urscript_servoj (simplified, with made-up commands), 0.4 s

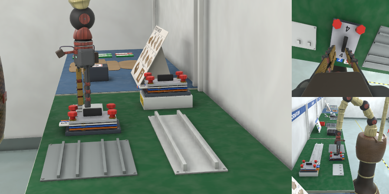R joints -9 34 23 115 -2 8 -3, 458 70 902, -1 -1 -100, 24 -97 0, 36. Torso joints 385. Base. Camera 469 -1563 1277, 12 97 -22, 99 -12 -2
servoj([-0.1633, 0.6019, 0.3981, 2.0132, -0.0267, 0.1343, -0.0538])
rq_move(186)
set_torso([0.385])
set_base([0.000, 0.000, 0.0000])

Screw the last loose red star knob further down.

servoj([-0.2463, 0.5951, 0.3858, 2.1052, -0.1724, 0.0613, -0.7436])
set_base([0.000, 0.000, 0.0002])
